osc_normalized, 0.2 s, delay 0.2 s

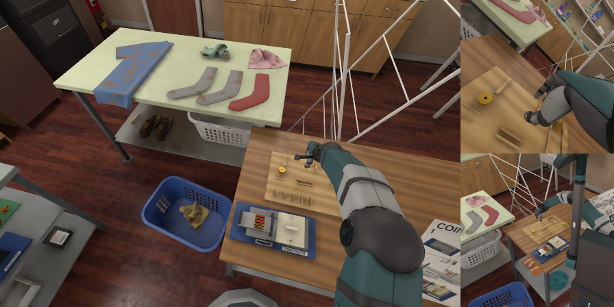R 311 684 104, 0 -1 -100, 36 93 -1, 22, tips 15 21 124, 16 72 125, 6 43 74. Base. Head 85 55. Camera -54 245 825, 5 57 -82, 100 -9 0

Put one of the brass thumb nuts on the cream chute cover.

[0.019, 0.036, -0.002, 0.000, 0.000, 0.000, 0.48, 0.000, 0.000, 0.000, 0.000, 0.000, 0.000, 0.000, 0.000, 0.000, 0.000, 0.000, 0.000, 0.000, 0.000]
